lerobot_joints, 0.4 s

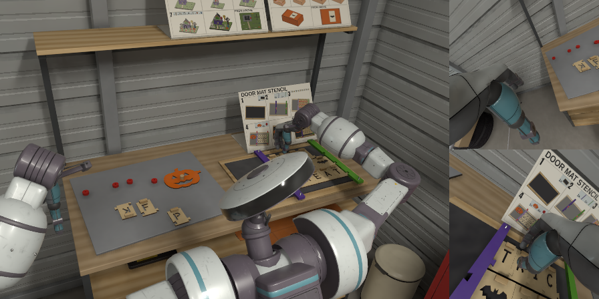R joints 119 73 -71 93 75 -68 23, 806 -532 83, -1 -1 -100, 100 -3 -1, 22, tips 21 37 153, 30 79 154, 6 80 155. L joints 29 85 60 129 90 -110 46, 455 476 304, 0 1 -100, -97 -26 0, 119, tips 21 14 152, 30 -130 154, 6 -130 154. Torso joints 279. Base. Camera -449 439 1021, 75 -40 -53, -44 -90 6
{"right_j1.pos": 119.1, "right_j2.pos": 73.0, "right_j3.pos": -71.4, "right_j4.pos": 93.2, "right_j5.pos": 74.6, "right_j6.pos": -67.9, "right_j7.pos": 22.7, "right_grip.pos": 19, "right_thumb_x.pos": 20.9, "right_thumb_y.pos": 36.9, "right_thumb_z.pos": 152.8, "right_index_x.pos": 29.6, "right_index_y.pos": 79.0, "right_index_z.pos": 154.5, "right_middle_x.pos": 5.6, "right_middle_y.pos": 79.9, "right_middle_z.pos": 154.5, "left_j1.pos": 28.9, "left_j2.pos": 85.3, "left_j3.pos": 60.2, "left_j4.pos": 129.4, "left_j5.pos": 90.2, "left_j6.pos": -110.5, "left_j7.pos": 46.1, "left_grip.pos": 100, "left_thumb_x.pos": 21.4, "left_thumb_y.pos": 13.5, "left_thumb_z.pos": 151.9, "left_index_x.pos": 29.9, "left_index_y.pos": -129.6, "left_index_z.pos": 153.6, "left_middle_x.pos": 5.8, "left_middle_y.pos": -130.1, "left_middle_z.pos": 154.5, "t1.pos": 279.3, "forward.pos": 0.0, "left.pos": 0.0, "turn_left.pos": 0.0}

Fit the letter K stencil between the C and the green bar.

{"right_j1.pos": 118.8, "right_j2.pos": 70.1, "right_j3.pos": -71.3, "right_j4.pos": 103.5, "right_j5.pos": 69.3, "right_j6.pos": -71.8, "right_j7.pos": 35.3, "right_grip.pos": 19, "right_thumb_x.pos": 21.1, "right_thumb_y.pos": 37.0, "right_thumb_z.pos": 152.8, "right_index_x.pos": 29.6, "right_index_y.pos": 79.1, "right_index_z.pos": 154.5, "right_middle_x.pos": 5.6, "right_middle_y.pos": 80.0, "right_middle_z.pos": 154.5, "left_j1.pos": 28.8, "left_j2.pos": 85.1, "left_j3.pos": 60.1, "left_j4.pos": 129.6, "left_j5.pos": 90.0, "left_j6.pos": -110.4, "left_j7.pos": 46.1, "left_grip.pos": 100, "left_thumb_x.pos": 21.4, "left_thumb_y.pos": 13.5, "left_thumb_z.pos": 151.9, "left_index_x.pos": 29.9, "left_index_y.pos": -129.6, "left_index_z.pos": 153.6, "left_middle_x.pos": 5.8, "left_middle_y.pos": -130.1, "left_middle_z.pos": 154.5, "t1.pos": 280.8, "forward.pos": 0.0, "left.pos": 0.1, "turn_left.pos": 0.0}
